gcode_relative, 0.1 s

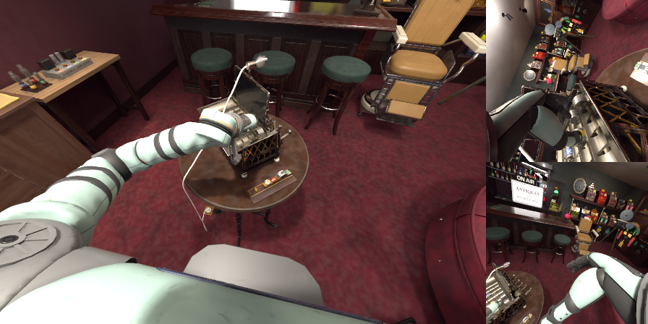R 305 -150 667, 27 40 -87, 82 -57 0, 81, tips 13 -10 103, 18 89 104, 3 90 105. L 478 87 212, 49 19 -85, -71 65 -26, 15, tips 13 -20 104, 13 -59 105, 5 -36 59. Base. Head 11 52. Camera 69 14 587, 60 12 -79, 19 -98 0

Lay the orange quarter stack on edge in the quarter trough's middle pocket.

T1 G91 G1 X0.0 Y-0.4 Z0.0
T2 G91 G1 X-10.2 Y-7.8 Z0.6 A-2.9 B0.9 C2.9 S15.4
